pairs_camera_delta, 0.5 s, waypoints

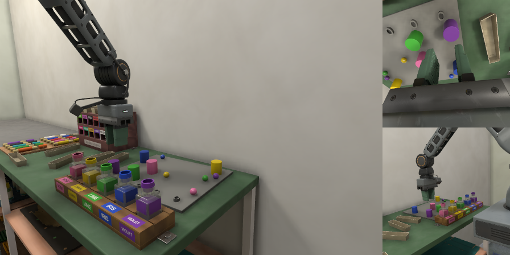R -213 37 624, 0 99 17, -78 -11 61, 29. Base. Camera 250, -1 -98 -18

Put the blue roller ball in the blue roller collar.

position x=+113 y=+12 z=+126 rotation rx=+0.3 ry=+0.0 rz=-0.3 grip=-1
